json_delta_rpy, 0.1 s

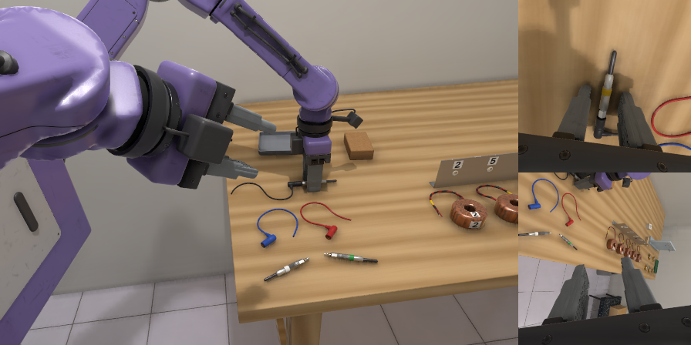R 406 83 290, 55 61 -58, 39 43 82, 40. L 493 403 12, 0 0 -100, 18 -98 0, 34. Camera 450 -255 494, -9 81 -57, 100 8 -4

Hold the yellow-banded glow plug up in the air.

{}
